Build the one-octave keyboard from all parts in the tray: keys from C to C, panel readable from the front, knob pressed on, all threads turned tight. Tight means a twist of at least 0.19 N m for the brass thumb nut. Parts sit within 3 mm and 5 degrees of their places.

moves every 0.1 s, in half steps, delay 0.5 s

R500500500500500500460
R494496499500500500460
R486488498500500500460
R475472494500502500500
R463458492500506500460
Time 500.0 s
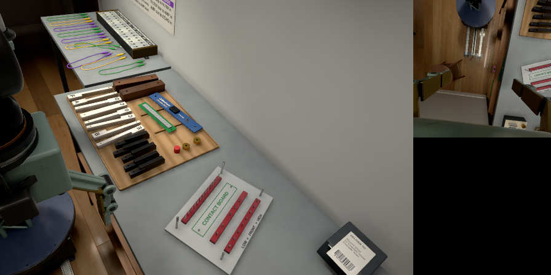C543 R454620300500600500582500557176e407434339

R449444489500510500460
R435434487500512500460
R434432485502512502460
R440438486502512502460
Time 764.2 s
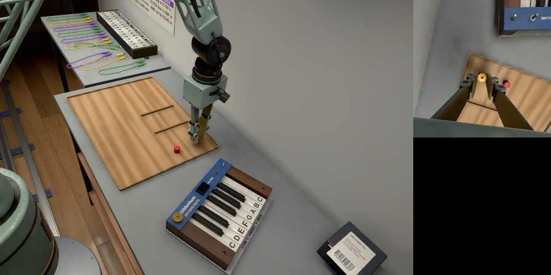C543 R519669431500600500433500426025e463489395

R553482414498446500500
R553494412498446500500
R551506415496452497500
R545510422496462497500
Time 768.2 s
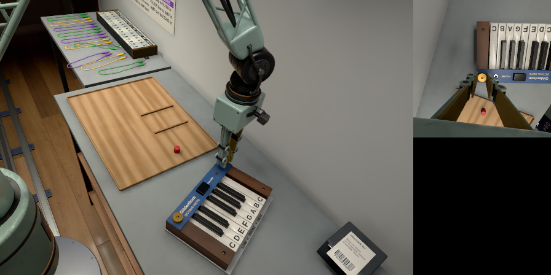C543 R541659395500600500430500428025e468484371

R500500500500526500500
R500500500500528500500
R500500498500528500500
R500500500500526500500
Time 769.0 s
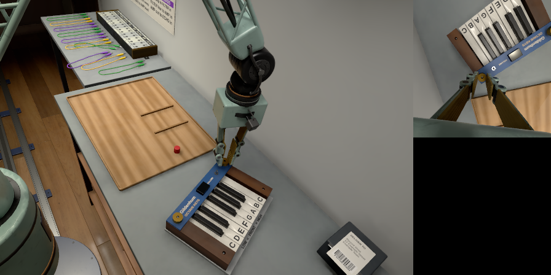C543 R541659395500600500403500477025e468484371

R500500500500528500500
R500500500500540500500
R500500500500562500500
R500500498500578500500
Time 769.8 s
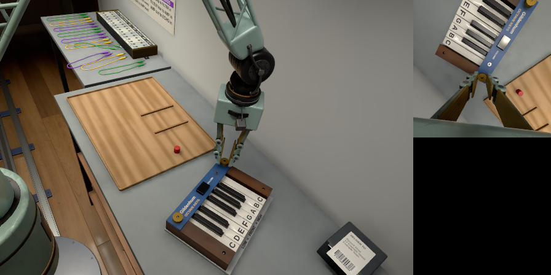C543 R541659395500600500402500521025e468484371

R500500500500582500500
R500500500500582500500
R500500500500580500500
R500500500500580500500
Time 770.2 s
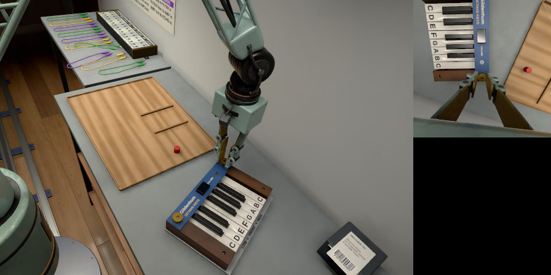C543 R541659395500600500431500572025e468484371

R500500500500580500500
R500500500500582500500
R500500500500582500500
R500500500500580500500
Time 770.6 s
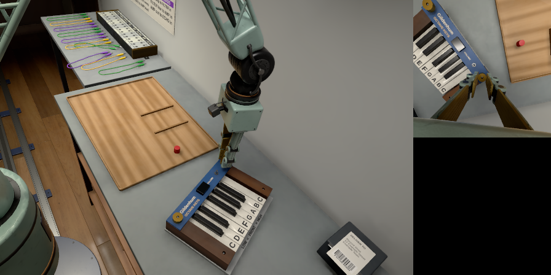C543 R541659395500600500484500599025e468484371

R500500500500582500500
R500498500500582500500
R500498500502582500500
R500498500502582500500
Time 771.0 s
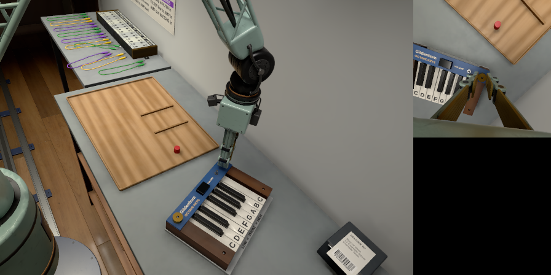C543 R541659395500600500543500590025e468484371

R500498500500580500500
R500498500500582500500
R500498500500582500500
R500498500500582500500
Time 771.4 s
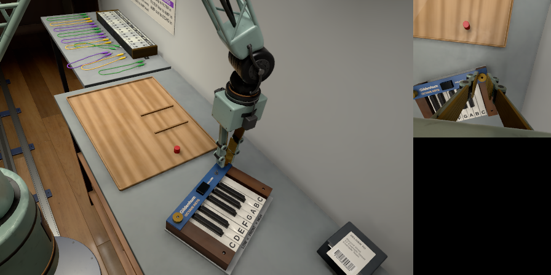C543 R541659395500600500587500550025e468484371

R500498500500580500500
R500498500502580500500
R500498500500582500500
R500498500500572500500
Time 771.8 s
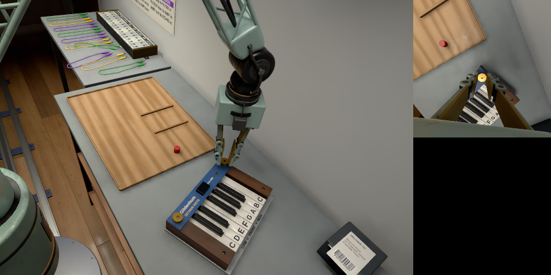C543 R541659395500600500600500491025e468484371

R500498500500540500500
R500498500500514500500
hold
hold
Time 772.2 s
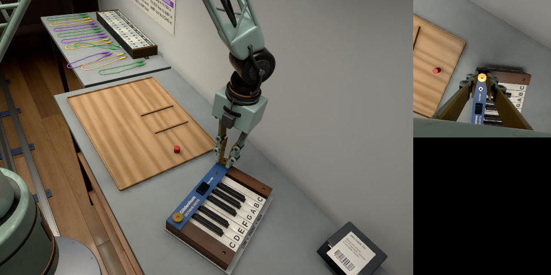C543 R541659395500600500577500436025e468484371

R500500500
hold
hold
hold
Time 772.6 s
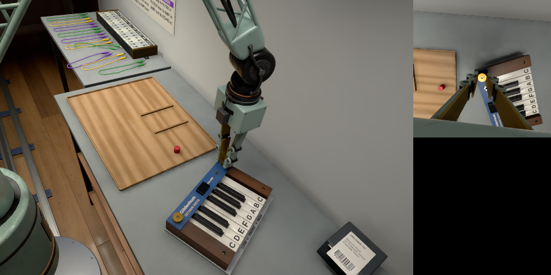C543 R541659395500600500552500414025e469485371

R500500500500468500510
R500500500500436500507
R500500500500420500500
R500500500500418500500
R500500500500418500500
R500500500500418500500
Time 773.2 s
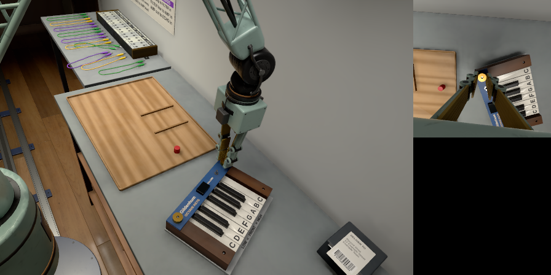C543 R541659395500600500553500415025e469485371

R500500500500418500500
R500500500500418500500
R500500500500418500500
R500500500500418500500
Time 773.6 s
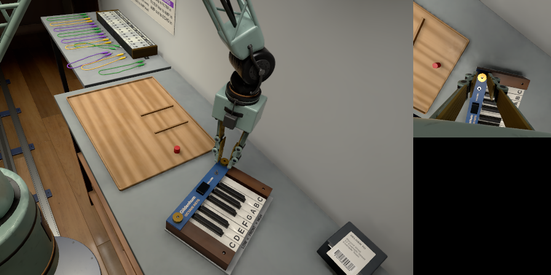C543 R541659395500600500591500459033e468484371

R500500500500418500500
R500500500500418500500
R500502500500418500500
R500502500500418500500
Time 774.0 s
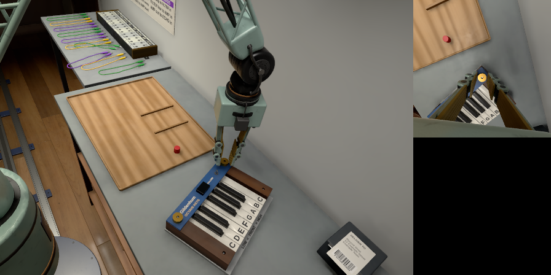C543 R541659395500600500598500519032e468484371

R500500500500418500500
R498500500500418500500
R500500500500418500500
R500500500500418500500
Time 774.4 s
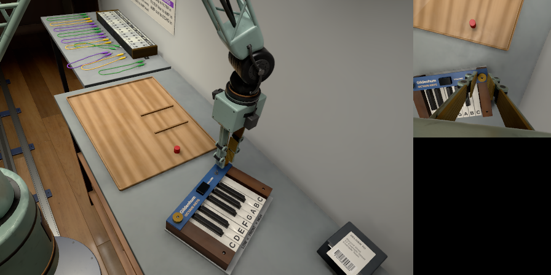C543 R541659395500600500570500572032e468484371

R500500500500418500500
R500500500500418500500
R500502500498418500500
R500500500498418500500
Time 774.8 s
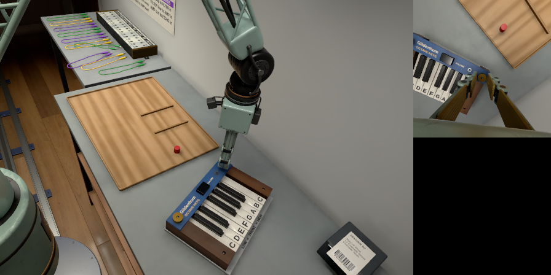C543 R541659395500600500516500599032e468484371

R500500500500420500500
R500500498500420500500
R500500500500418500500
R500500500500418500500
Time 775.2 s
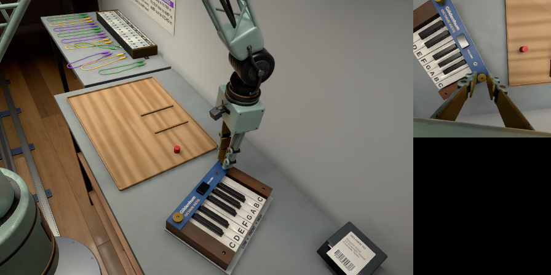C543 R541659395500600500456500590032e468484370

R500500500500418500500
R500502500500418500500
R500502500500418500500
R500500500500418500500
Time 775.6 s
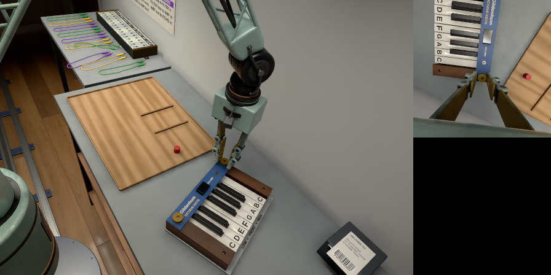C543 R541659395500600500413500549032e469484371

R500500500500418500500
R500500500500420500500
R500500500500418500500
R500500500500418500500
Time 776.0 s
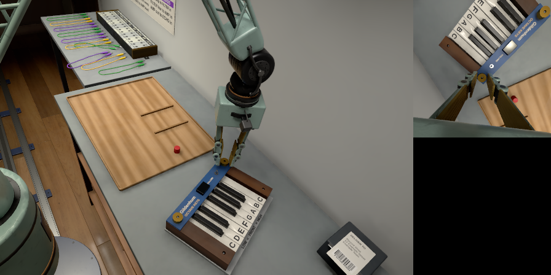C543 R541660395500600500401500490032e469485371

R500500500500418500500
R500500500500418500500
R500500500500418500500
R500500500500420500500
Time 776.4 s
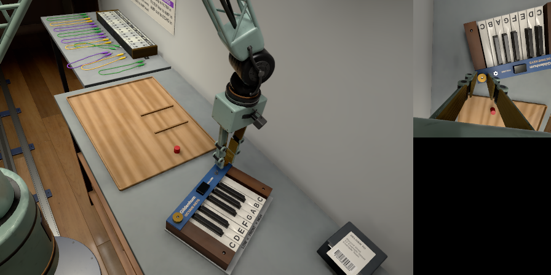C543 R541660395500600500424500435032e469485371

R500502500500456500487
R500500500500520500500
R500500500500566500500
R500500500500582500500
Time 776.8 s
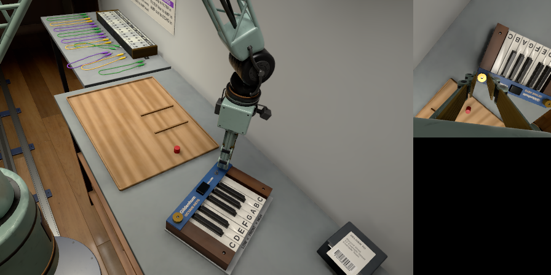C543 R541659395500600500476500403032e469485371

R500500500500584500500
R500500500500582500500
R500500500500582500500
R500500500500574500490
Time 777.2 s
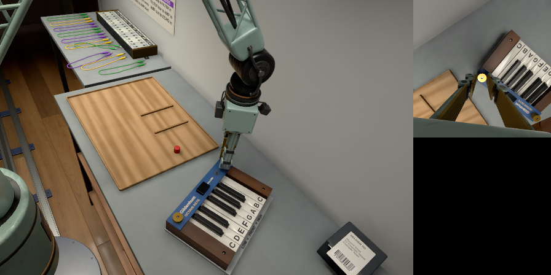C543 R541660395500600500488500401027e469485371

R500500500500552500500
R500500500500534500500
R500500500500528500500
R500500500500528500500
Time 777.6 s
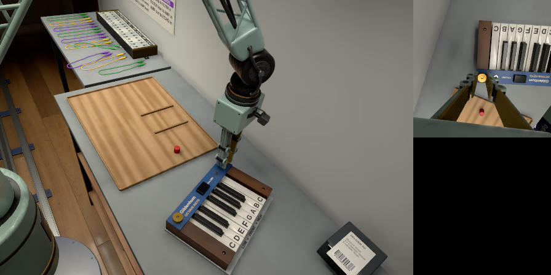C543 R541660395500600500433500426025e469485371

R500500500500528500500
R500500500500526500500
R500500500500532500500
R500500500500552500500
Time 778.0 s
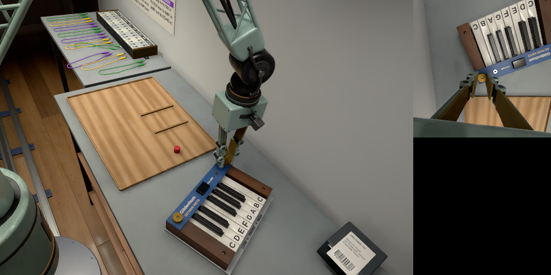C543 R541660395500600500411500455025e469485371

R500500500500570500500
R500500500500580500500
R500500500500582500500
R500500500500574500500
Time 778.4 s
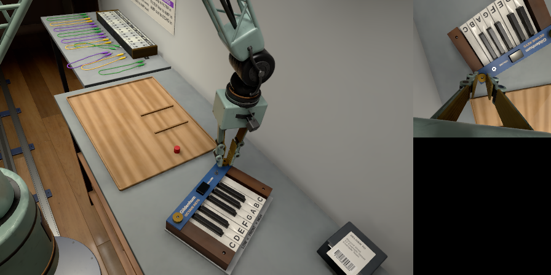C543 R541660395500600500403500474025e469485371

R500500500500552500500
R500500500500534500500
R500498500500528500500
R500498500500528500500
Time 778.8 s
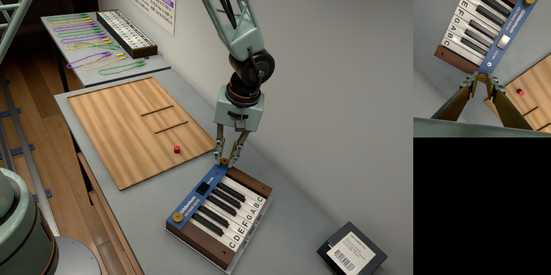C543 R541660395500600500404500526025e469485371

R500498500500526500500
R500498500500526500500
R500498500500532500500
R500498500500552500500
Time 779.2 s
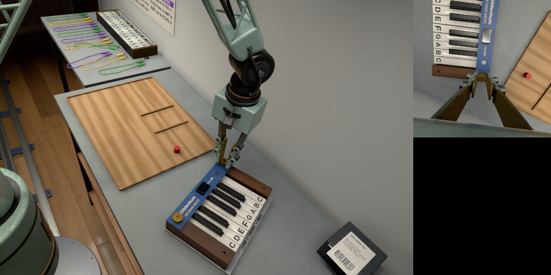C543 R541660395500600500419500559025e469485371

R500498500500572500500
R500498500500580500500
R500498500500582500500
R500498500500582500500
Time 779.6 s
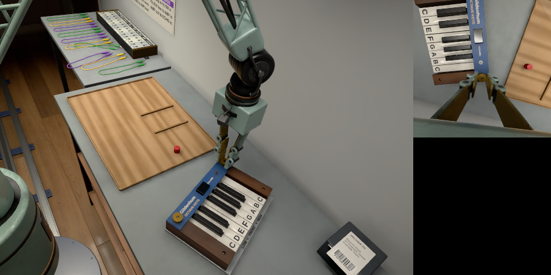C543 R541660395500600500433500574025e469485371

R500498500500582500500
R500498500500582500500
R500498500500582500500
R500498500500582500500
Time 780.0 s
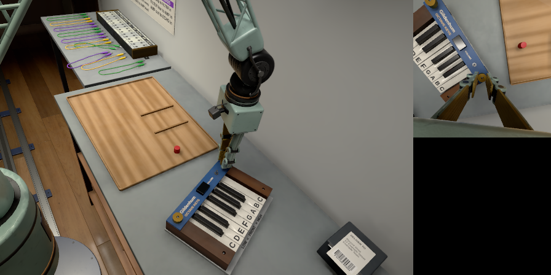C543 R541660395500600500479500598025e469485371

R500498500500582500500
R500498500500582500500
R500498500500582500500
R500498500500582500500
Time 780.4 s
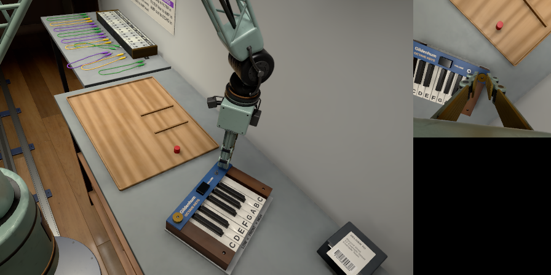C543 R541660395500600500539500592025e469485371

R500498500500582500500
R500498500500582500500
R500498500500582500500
R500498500500582500500
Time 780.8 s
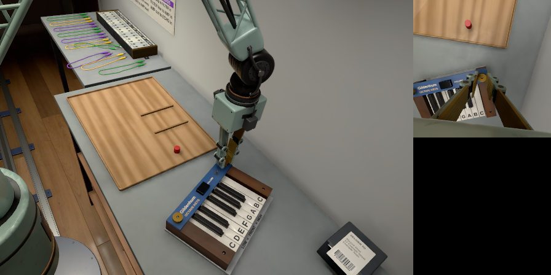C543 R541660395500600500585500553025e469485371

R500498500500582500500
R500498500500580500500
R500498500500562500500
R500498500500542500500
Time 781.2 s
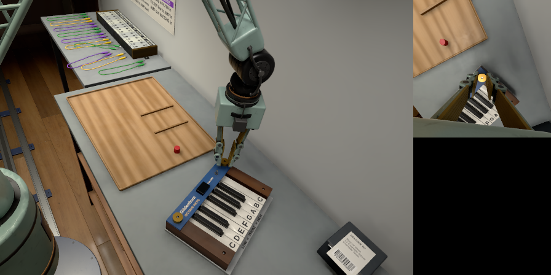C543 R541660395500600500600500495025e469485371

R500498500500530500500
R500498500500526500500
R500498500500528500500
R500498500500528500500
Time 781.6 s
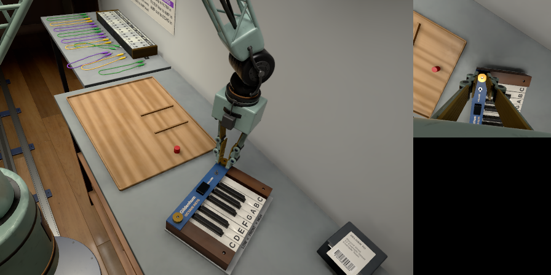C543 R541660395500600500580500440025e469485371

R500498500500526500500
R500498500500518500500
hold
hold
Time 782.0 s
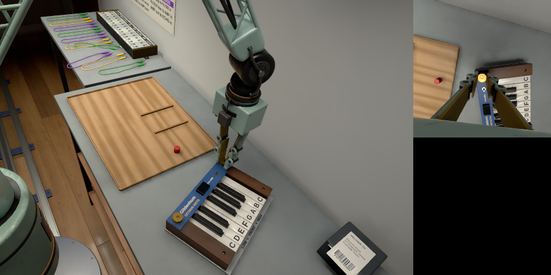C543 R541660395500600500564500423025e469485371

hold
hold
hold
R500496500
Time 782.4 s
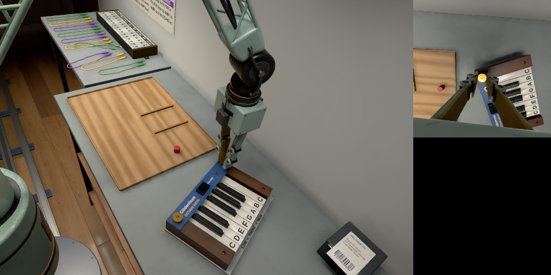C543 R541660395500600500551500414025e469485371

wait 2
R500496500500466500510
R500496500500432500508
R500496500500418500500
R500498500500418500500
R500500500500418500500
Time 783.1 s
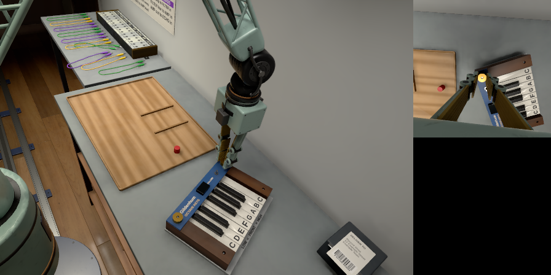C543 R541660395500600500551500414025e469485371

R498500500500418500500
R498500500500418500500
R500502500500418500500
R500502500500418500500
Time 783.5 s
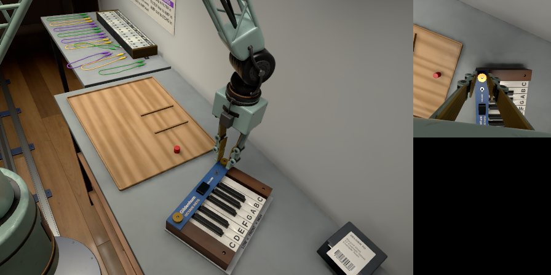C543 R541659395500600500580500440033e469485371

R500500500500418500500
R500498500500418500500
R500500500500418500500
R500500498500418500500
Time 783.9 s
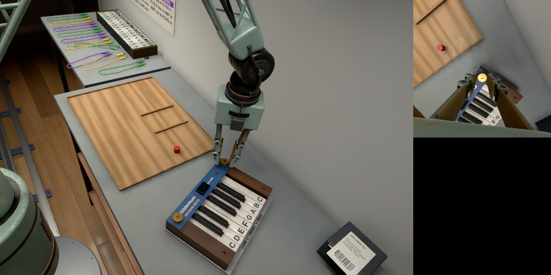C543 R541659395500600500600500497033e468485371

R500500498500418500500
R500500500500418500500
R500500502500418500500
R500500500500418500500
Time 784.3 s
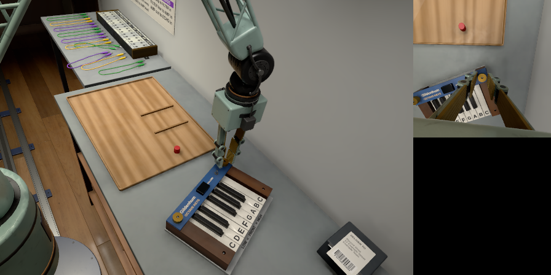C543 R541659395500600500583500555033e468484371

R500500500500418500500
R500500500500418500500
R500500500500418500500
R500500500500418500500
